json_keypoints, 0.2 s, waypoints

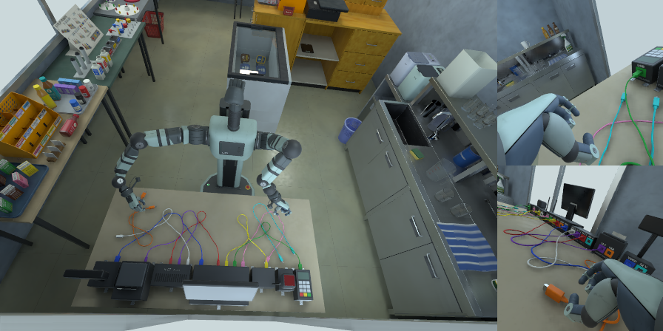R 419 -477 38, 1 52 -85, 93 32 21, 11, tips 14 23 91, 15 56 92, 5 37 63, -8 34 56. L 456 312 134, 42 0 -91, 0 -100 0, 22, tips 14 -16 90, 14 -63 91, 6 -36 62, -8 -34 56. Base. Camera 934 -9 1336, -55 9 -83, -2 99 12
{"right": {"points": [417.6, -539.8, 140.0, 404.9, -481.7, 34.6, 433.5, -471.9, 41.1], "thumb": [14.4, 23.0, 90.7], "index": [14.7, 56.4, 91.8], "middle": [5.2, 36.6, 62.7], "ring": [-8.4, 33.9, 55.9]}, "left": {"points": [405.1, 312.0, 242.7, 456.0, 291.1, 134.0, 456.0, 332.9, 134.0], "thumb": [13.6, -15.6, 90.3], "index": [13.5, -63.5, 91.4], "middle": [5.6, -36.5, 62.1], "ring": [-8.2, -33.9, 55.8]}, "base": [0.0, 0.0, 0.000]}

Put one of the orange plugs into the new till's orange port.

{"right": {"points": [411.3, -533.0, 115.2, 403.4, -472.9, 10.5, 431.7, -463.3, 18.5], "thumb": [14.5, 22.5, 90.5], "index": [14.5, 56.3, 92.1], "middle": [5.2, 36.7, 63.1], "ring": [-8.2, 34.0, 56.3]}, "left": {"points": [405.2, 312.3, 242.5, 456.1, 291.0, 133.9, 456.1, 333.5, 133.8], "thumb": [13.7, -15.5, 90.2], "index": [13.6, -63.5, 91.4], "middle": [5.6, -36.5, 62.2], "ring": [-8.2, -33.9, 55.9]}, "base": [0.0, 0.2, 0.000]}
